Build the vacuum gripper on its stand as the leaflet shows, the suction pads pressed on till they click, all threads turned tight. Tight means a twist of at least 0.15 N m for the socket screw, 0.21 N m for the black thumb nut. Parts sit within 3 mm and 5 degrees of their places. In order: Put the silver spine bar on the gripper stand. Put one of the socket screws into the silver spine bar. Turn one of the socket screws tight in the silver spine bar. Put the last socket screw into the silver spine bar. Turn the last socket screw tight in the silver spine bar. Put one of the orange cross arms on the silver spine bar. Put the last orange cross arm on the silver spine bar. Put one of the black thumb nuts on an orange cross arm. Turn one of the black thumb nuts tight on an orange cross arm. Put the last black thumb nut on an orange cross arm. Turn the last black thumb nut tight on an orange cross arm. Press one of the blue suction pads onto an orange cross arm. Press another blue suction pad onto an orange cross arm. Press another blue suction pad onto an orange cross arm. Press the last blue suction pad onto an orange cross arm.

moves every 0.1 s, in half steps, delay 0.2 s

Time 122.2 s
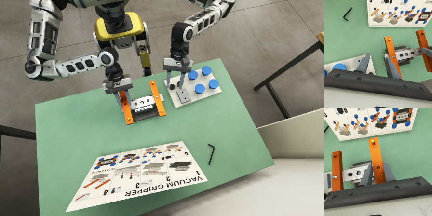C571 R465661308517580442404500471029e385632334 L519648325494582444400500510043e570614408

R500510500
R500512500
R500512500
R500508500
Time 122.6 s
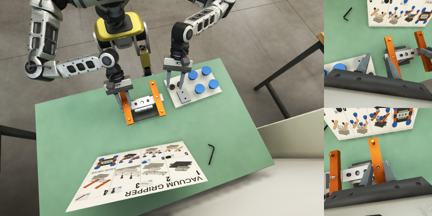C571 R465664308517580442404500471029e384633335 L519648325494582444400500510043e570614408

R500508500
R500508500
hold
hold
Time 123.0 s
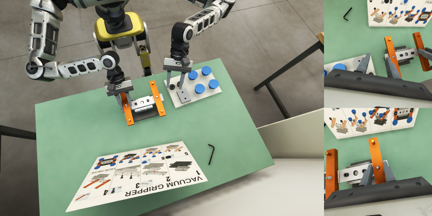C571 R465666308517580442404500471029e384634335 L519648325494582444400500510043e570614408

R500500500
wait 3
R500500500500500500514 L502502514509484509500
R500498500 L505508529518466518500
R496480500 L504528535527450525500
